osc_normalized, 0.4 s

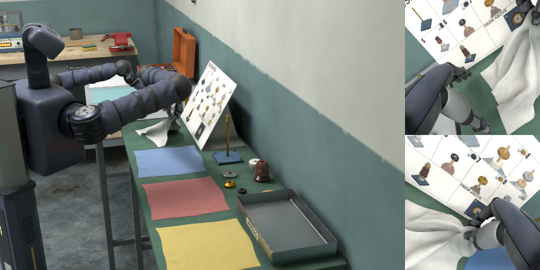R 596 -76 112, 3 4 -100, 81 -58 0, 0, tips 17 37 124, 22 52 126, 8 50 125, -12 47 122, -28 49 109. L 645 113 87, -3 -7 -100, -81 58 -2, 96, tips 15 12 123, 21 -106 124, 4 -106 125, -13 -106 121, -28 -104 103. Base. Camera -839 -1511 843, 69 62 -37, 66 -75 -2

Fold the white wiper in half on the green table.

[0.013, -0.008, -0.002, 0.000, 0.000, 0.000, 1.00, 0.000, 0.000, 0.000, 0.000, 0.000, 0.000, 0.000, 0.000, 0.000, 0.000, 0.000, 0.000, 0.000, 0.000, 0.000, -0.021, 0.009, -0.011, 0.014, 0.002, 0.000, -0.82, 0.000, -0.078, 0.003, 0.000, 0.053, 0.006, 0.000, 0.057, 0.000, 0.000, 0.064, 0.000, 0.001, 0.045, 0.025, 0.000, 0.000, 0.000]
